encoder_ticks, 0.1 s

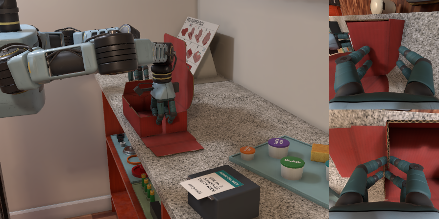R joints 104 34 -108 97 100 -78 -34, 484 -118 930, 1 0 -100, -7 100 0, 0, tips 18 2 127, 19 15 129, -19 7 126, -19 -7 126. L joints 70 61 -67 107 111 -70 -47, 465 138 984, 3 -64 -77, -4 77 -64, 60, tips 18 38 131, 19 -38 131, -19 -36 131, -19 38 131. Torso joints 671. Base. Camera 178 -1279 1389, 24 91 -33, 96 -27 -3
3226,2430,817,3148,3185,1161,1665,0,18,2,127,19,15,129,-19,7,126,-19,-7,126,2842,2746,1290,3266,3309,1255,1512,60,18,38,131,19,-38,131,-19,-36,131,-19,38,131,671,0,0,2048

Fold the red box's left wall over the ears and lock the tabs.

3223,2428,815,3145,3184,1162,1663,0,19,18,115,19,-3,121,-19,-6,119,-19,6,119,2845,2695,1257,3268,3243,1272,1564,61,18,38,131,19,-38,131,-19,-39,131,-19,39,131,671,0,0,2048
